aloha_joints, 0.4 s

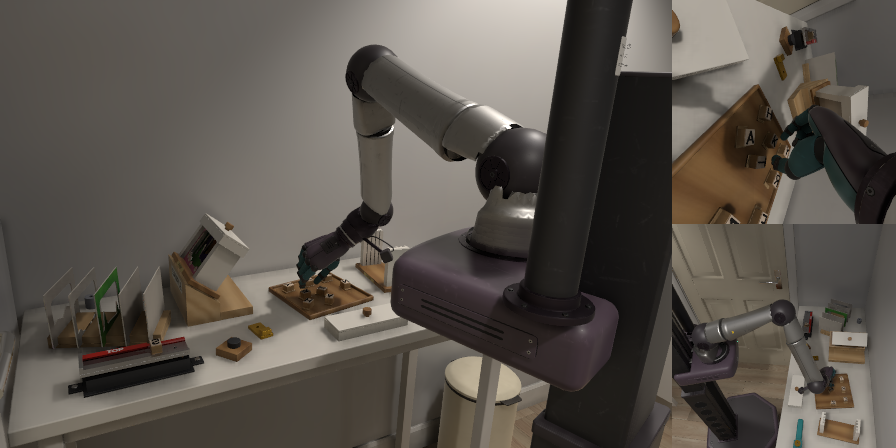R joints 11 70 -21 88 -85 -62 -13, 586 -101 45, 53 -3 -85, 6 100 0, 15, tips 15 25 124, 15 68 125, 7 43 74, -10 41 66, -21 39 59. Torso joints 797. Base. Camera -237 653 533, 67 -68 -29, -70 -71 4
[0.185, 1.224, -0.374, 1.532, -1.486, -1.085, -0.229, 0.16, 0.015, 0.025, 0.124, 0.015, 0.068, 0.125, 0.007, 0.043, 0.074, -0.010, 0.041, 0.066, -0.021, 0.039, 0.059, 0.797, 0.000, 0.000, 0.000]

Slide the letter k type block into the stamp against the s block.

[0.179, 1.221, -0.371, 1.536, -1.482, -1.081, -0.229, 0.16, 0.015, 0.025, 0.124, 0.015, 0.068, 0.125, 0.007, 0.044, 0.074, -0.010, 0.041, 0.066, -0.021, 0.039, 0.059, 0.797, 0.000, 0.000, 0.000]
